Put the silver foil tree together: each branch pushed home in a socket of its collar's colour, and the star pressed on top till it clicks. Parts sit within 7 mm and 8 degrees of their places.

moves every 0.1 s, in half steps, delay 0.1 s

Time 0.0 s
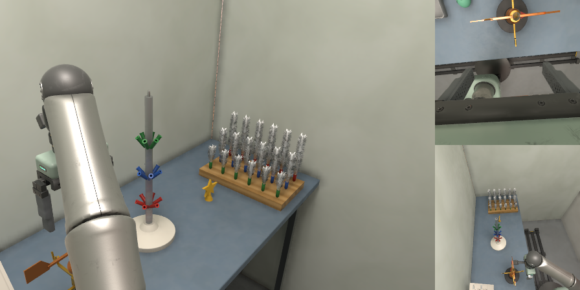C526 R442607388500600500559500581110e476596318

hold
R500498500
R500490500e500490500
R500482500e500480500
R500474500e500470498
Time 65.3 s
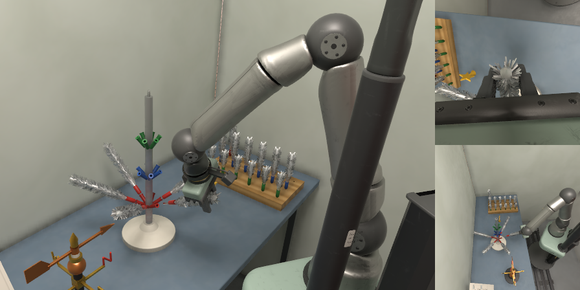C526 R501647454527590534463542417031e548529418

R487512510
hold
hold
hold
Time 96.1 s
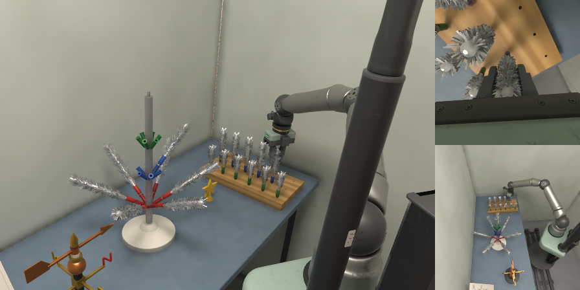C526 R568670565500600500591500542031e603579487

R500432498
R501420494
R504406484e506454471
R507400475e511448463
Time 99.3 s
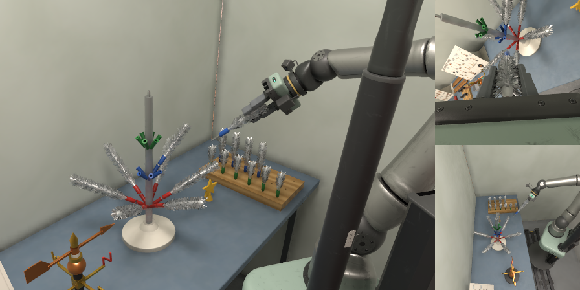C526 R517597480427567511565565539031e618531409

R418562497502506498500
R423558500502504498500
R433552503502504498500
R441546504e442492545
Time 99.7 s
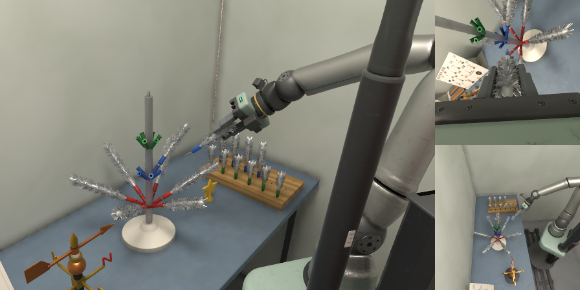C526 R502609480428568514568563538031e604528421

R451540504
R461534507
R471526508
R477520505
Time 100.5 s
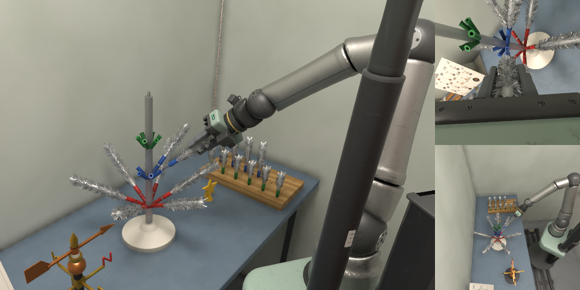C526 R490619482429568515568563538031e596529433

R498504500
R494508497
R490512499
R488512502
R483514504
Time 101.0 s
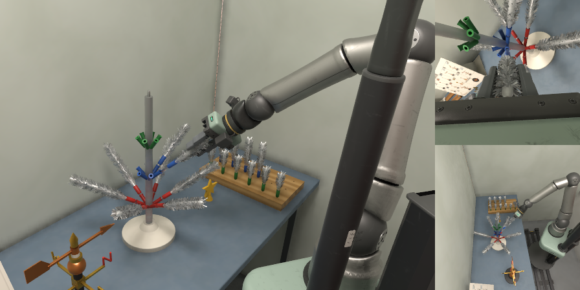C526 R488622482428568515568563538031e595530436

R481516504
R481516504
R486516502
R492510501
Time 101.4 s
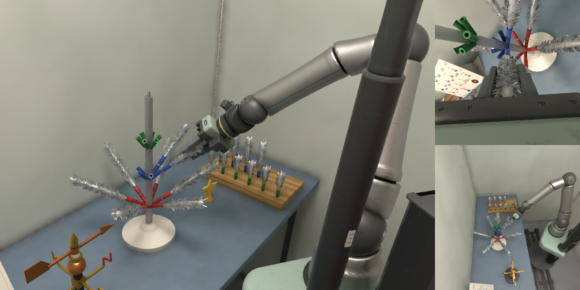C526 R484625482429568515568563538031e592532442

hold
hold
R498502502500500500527
hold
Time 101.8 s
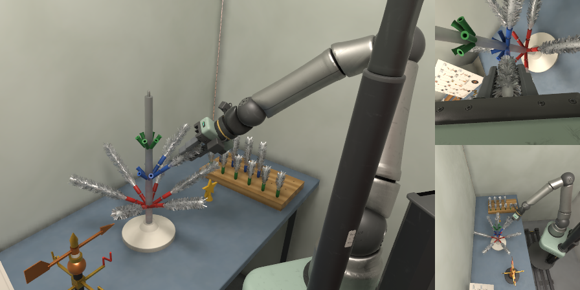C526 R484625483428568515568563538034e592532443

hold
hold
hold
R500500500
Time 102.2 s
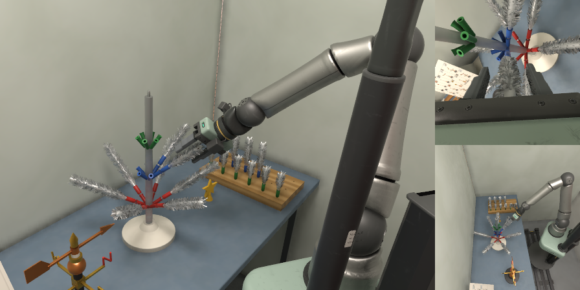C526 R484626483428568515568563538058e592532443

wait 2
R517482496
R537468497
R552470517
R557480544
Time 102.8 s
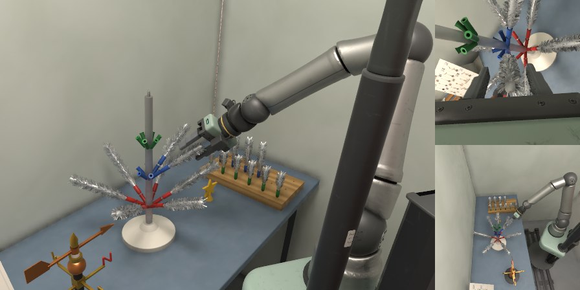C526 R491621484428568515568563538058e596530435

R560494566502498500500
R562508581504494501500
R559520588506488499500
R557526588510486499500
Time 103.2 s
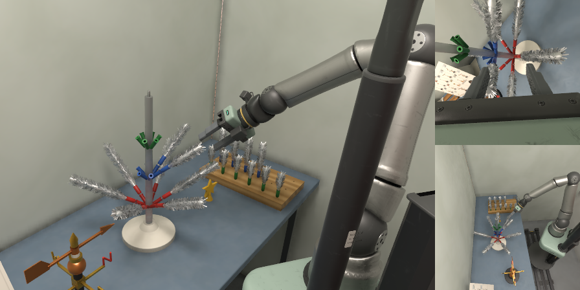C526 R503621498428568514566562541058e604534441

R558532584514486498500
R560536584517486496500
R560540582517486494500
R560542582517488494500
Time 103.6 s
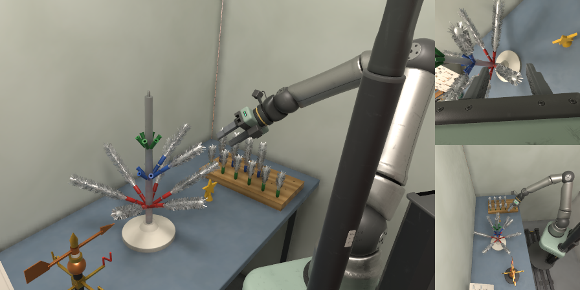C526 R516628517428568513562556555058e613544453

R560544580519490492500
R563546577521490491500
R563546575523492491500
R565546575523492491500
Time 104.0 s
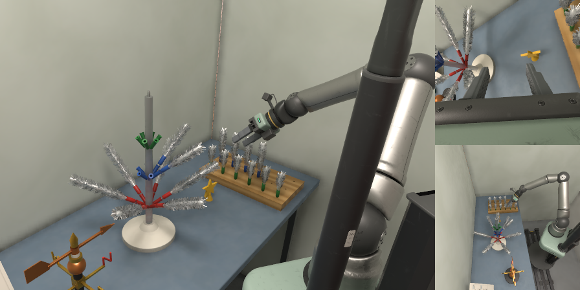C526 R531640536431570518559541570058e618554462

R567546573526494489500
R567544571526496487500
R567540571528496485500
R567536571528496485500
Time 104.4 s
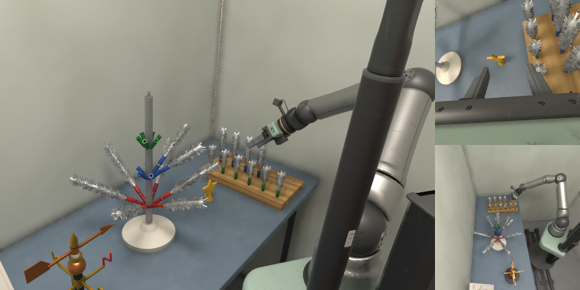C526 R547650552436571529558520579058e624563467

R567534573526498487500
R557534574524498489500
R527540570517500492500
R499546558511500495500
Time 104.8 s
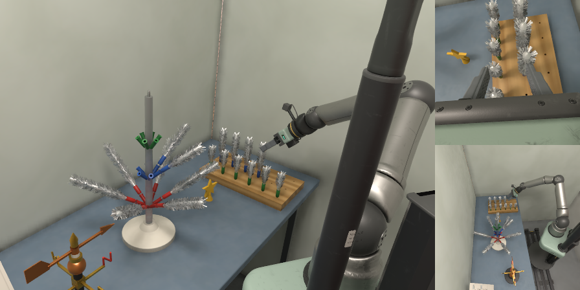C526 R558656566441571539558503582058e626573473

R477544541
R470540528
R471534520
R478526515
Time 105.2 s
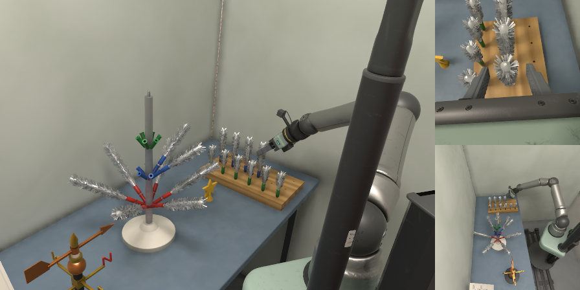C526 R553666575442570541557500582058e622581481

R489514507
R496504501
hold
hold
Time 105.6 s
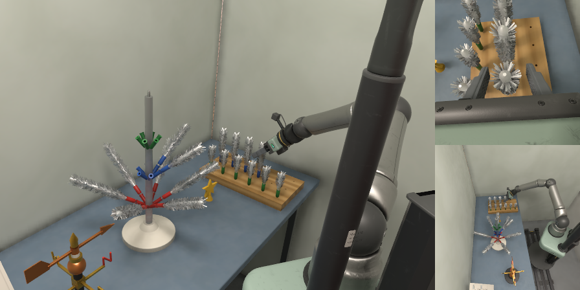C526 R551669577442570541558500582058e620583482

R500500500500502500470
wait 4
R500500500500500500496
hold
hold
R500478500
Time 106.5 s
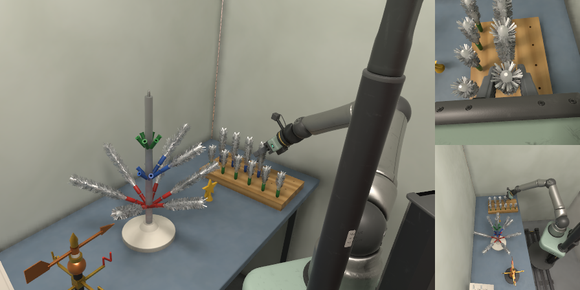C526 R551669577442570542558500581031e620582482

R500454500
R498432498
R497422496
R492410487
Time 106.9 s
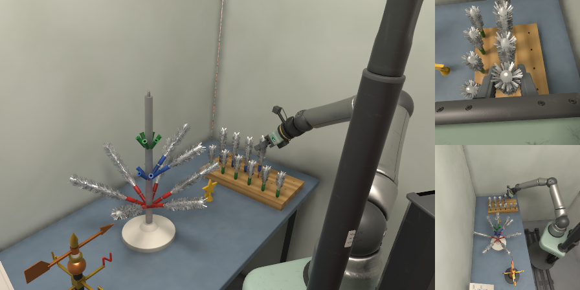C526 R551657576442570542558500581031e619573478

R485402476
R478402469
R475406462
R471408458
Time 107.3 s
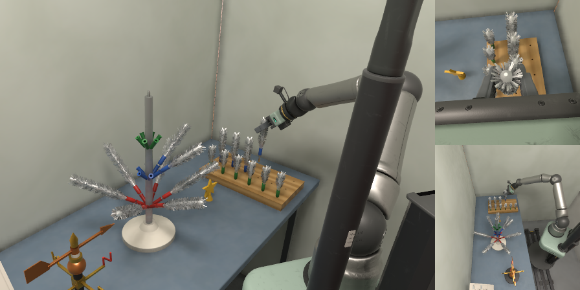C526 R546633570443570542559499581031e615558469

R468412451
R462416449500498500500
R461418447
R459422442496496498500
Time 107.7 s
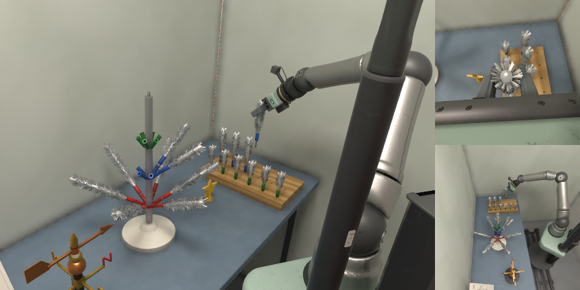C526 R538614558443570542558499581031e610545456

R456428438495492493500
R454434436493488491500
R452438431491486489500
R453442429490482485500
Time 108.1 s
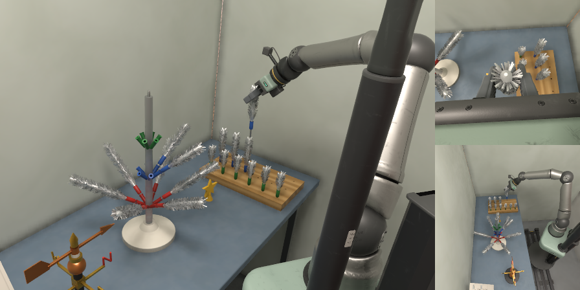C526 R528599544444576534552500586031e601535445

R451446429488480482500
R449452429488478480500
R447456427490478481500
R443460424494480483500
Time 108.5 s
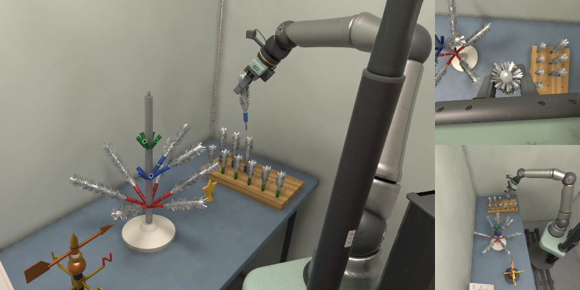C526 R517588528452586519537500593031e591531439

R441464424496482483500
R439468424496482483500
R437472423498482486500
R435478423500482486500
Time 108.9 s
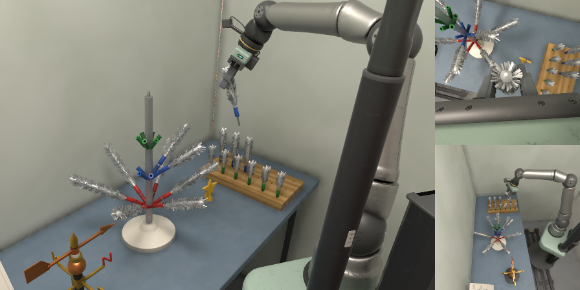C526 R503581511461591511524499597031e583528434

R433484423502484486500
R431488425504484488500
R431492425506484489500
R429498426507486489500
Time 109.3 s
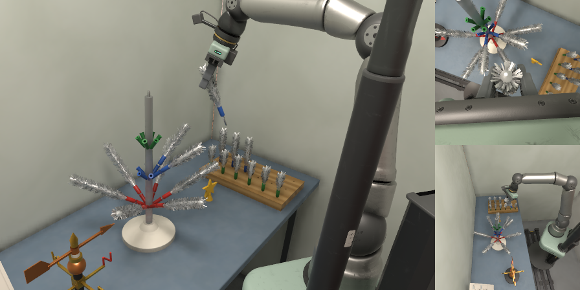C526 R488578494469595509512494599031e576527431

R427504428509486491500
R426510432509486491500
R426516434511486491500
R422522435515486494500
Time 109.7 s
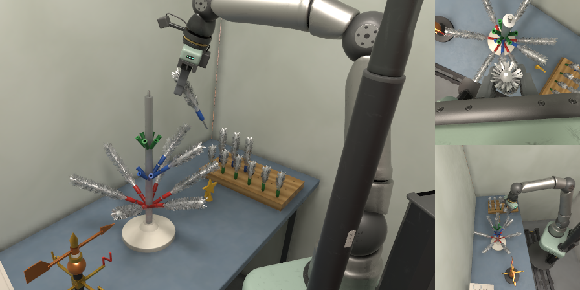C526 R474580480474596513502487599031e568528433

R421524437517488496500
R423530444519488496500e449516518
R422538448519488496500e443520519
R422544452520488499500e438520512
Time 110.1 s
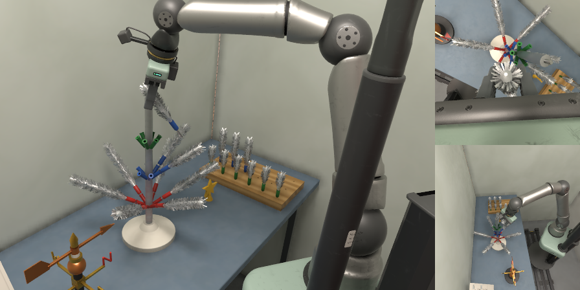C526 R456586467477595523491475596031e557532437

R423548456522490499500e435522506
R424554464524490499500
R427558470524490501500
R434564479520492503500
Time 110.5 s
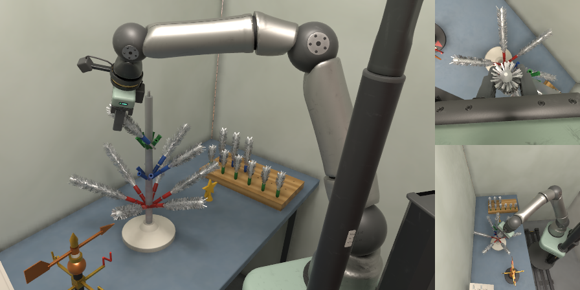C526 R439597458476590537483459590031e541538438

R443568491516492502500
R459568505510494501500
R478564513506498501500
R501552520
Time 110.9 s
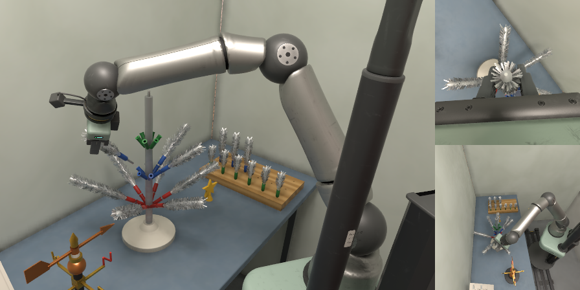C526 R427614457473585545480449584031e531544439

R513540524
R517526522
R514520518
R509510509
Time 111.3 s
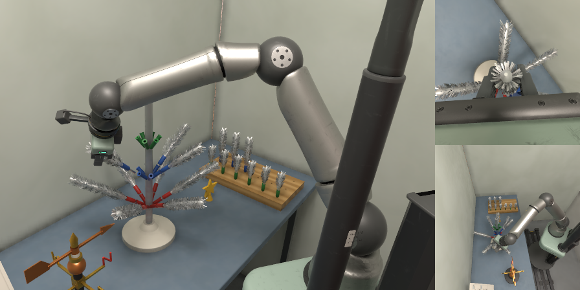C526 R430621462473585546480449583031e532544441

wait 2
R500500500
hold
R501502504502500500500
R503504508e503504508
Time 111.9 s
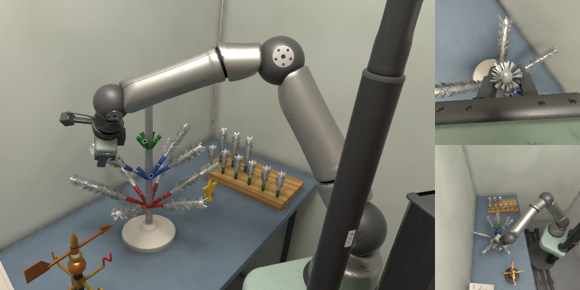C526 R431621463473585546480448583031e533544441

R507508509
R509512511
R509514511
R512516514
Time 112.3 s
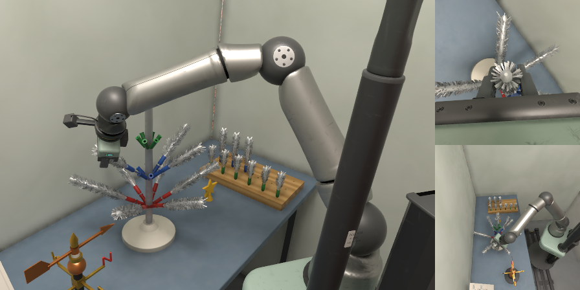C526 R432623465473584546480448583031e534544443

R514518514
R511516511
R505508507
hold
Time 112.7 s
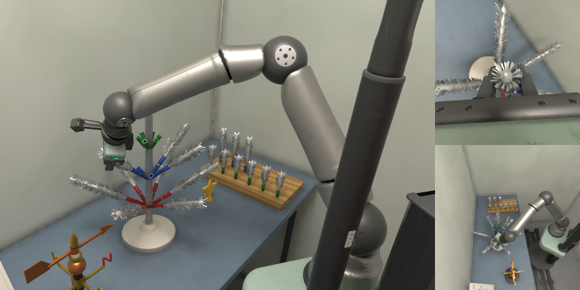C526 R434626467473584546480448583031e535544443

hold
R502502502500500498527
hold
hold
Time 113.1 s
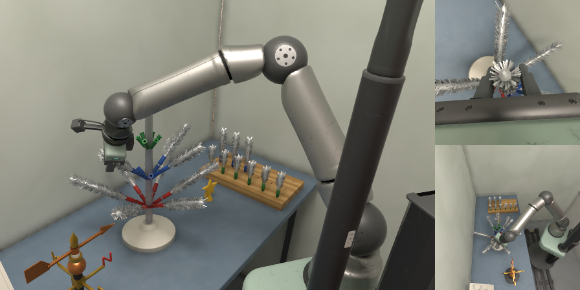C526 R435627468473585546479448583058e535544444

R500500500
hold
hold
R506480489
R515460478
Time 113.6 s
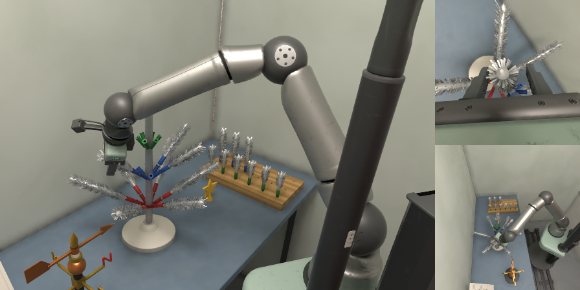C526 R436624466473585546479448583058e535543443

R534446474
R551444478
R574448485
R593458496
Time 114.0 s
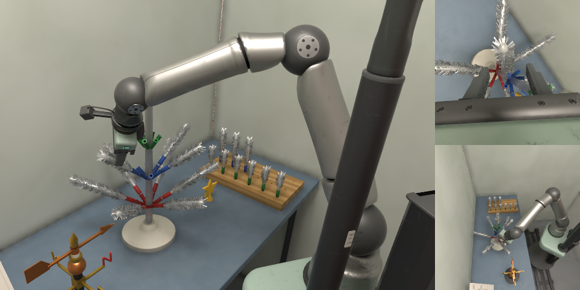C526 R446613462473584546479448583058e548534435

R602468507
R603476515498502500500
R602484521494506501500
R603490527490510501500
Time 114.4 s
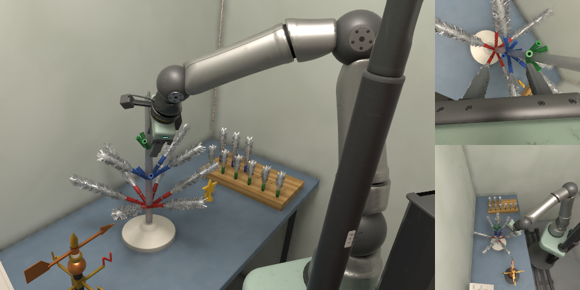C526 R472607465474585545482450585058e566525417

R600494535488514502500
R596500541483518504500
R591506544481520504500
R588510550481522504500
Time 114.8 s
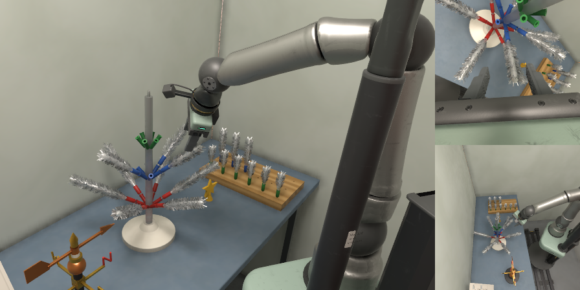C526 R493608474476590537496461592058e573523400

R584512553483524504500
R581518559483526504500
R574522564485526504500
R572524570485526504500
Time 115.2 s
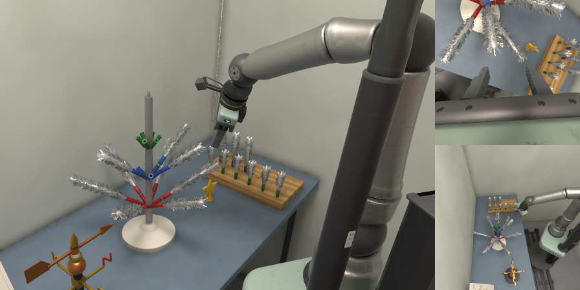C526 R509611486479593531513471595058e574523402

R565526571487526504500
R561530574489526505500
R556534578489526505500
R552534579489528505500
